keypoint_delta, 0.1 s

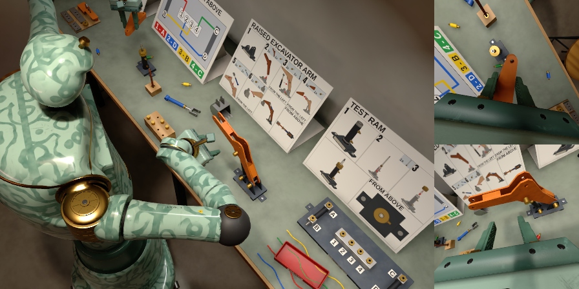R -19 1077 693, 49 68 54, 56 24 -80, 47. L -339 1079 1257, 4 99 -15, -98 6 20, 37. Base. Camera 1267, 0 84 54, 100 0 0

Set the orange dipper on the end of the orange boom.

R485453520485508501479517500 L521465475520500490494493475 B500500500
